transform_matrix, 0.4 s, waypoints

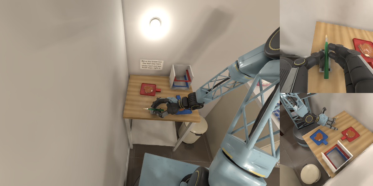R 518 215 41, 0 79 -61, 98 12 16, 12, tips 0 -19 176, 30 12 177, 0 17 178, -30 101 173. Camera 15 220 811, 62 14 -77, 22 -98 0
matrix: -0.199 0.980 0.004 0.518 0.603 0.119 0.789 0.215 0.773 0.159 -0.614 0.041; gripper: 0.012; thumb: 0.000 -0.019 0.176; index: 0.030 0.012 0.177; middle: 0.000 0.017 0.178; ring: -0.030 0.101 0.173

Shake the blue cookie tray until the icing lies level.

matrix: -0.315 0.948 -0.048 0.531 0.628 0.246 0.739 0.201 0.712 0.203 -0.672 0.088; gripper: 0.038; thumb: 0.000 -0.034 0.176; index: 0.030 0.030 0.178; middle: 0.000 0.031 0.178; ring: -0.030 0.118 0.163
